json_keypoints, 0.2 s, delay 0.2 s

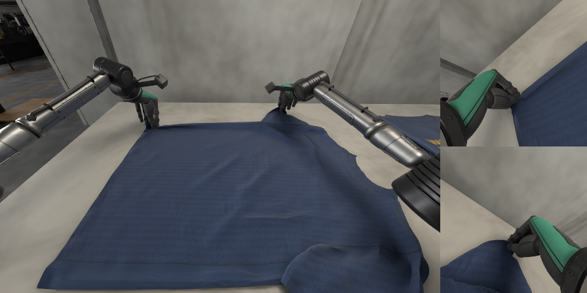R 876 -243 38, 37 -4 -93, 93 -7 37, 0, tips 15 40 125, 22 50 126, 4 47 126, -12 47 122, -27 49 109. L 773 228 26, -1 0 -100, -100 3 1, 0, tips 13 -43 125, 22 -51 126, 1 -50 126, -12 -47 122, -27 -49 110. Base. Head 0 18. Camera 245 0 332, 79 0 -61, 0 -100 0
{"right": {"points": [831.3, -238.1, 148.9, 866.5, -242.1, 33.8, 885.0, -243.4, 41.3], "thumb": [15.1, 39.8, 124.8], "index": [21.7, 50.4, 125.7], "middle": [4.4, 47.5, 125.9], "ring": [-12.3, 47.1, 121.9], "little": [-27.1, 49.4, 109.4]}, "left": {"points": [774.0, 228.7, 145.7, 762.9, 228.7, 25.8, 782.9, 228.1, 25.6], "thumb": [13.1, -42.6, 124.7], "index": [22.1, -51.4, 126.0], "middle": [1.3, -50.4, 126.1], "ring": [-12.1, -46.6, 122.0], "little": [-27.2, -48.6, 109.5]}, "base": [0.0, 0.0, 0.000], "head": [-0.002, 0.313]}

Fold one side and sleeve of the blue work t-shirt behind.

{"right": {"points": [830.3, -237.8, 154.4, 865.5, -241.4, 39.3, 884.0, -242.8, 46.7], "thumb": [20.5, 78.7, 103.3], "index": [17.9, 27.7, 113.8], "middle": [5.2, 37.2, 119.3], "ring": [-12.2, 47.7, 121.9], "little": [-27.9, 50.1, 109.4]}, "left": {"points": [773.8, 228.8, 147.4, 762.7, 228.7, 27.5, 782.7, 228.2, 27.4], "thumb": [20.3, -80.5, 103.4], "index": [18.2, -26.9, 113.8], "middle": [5.3, -38.6, 119.1], "little": [-27.1, -48.6, 109.5]}, "base": [-0.1, -0.1, 0.000]}
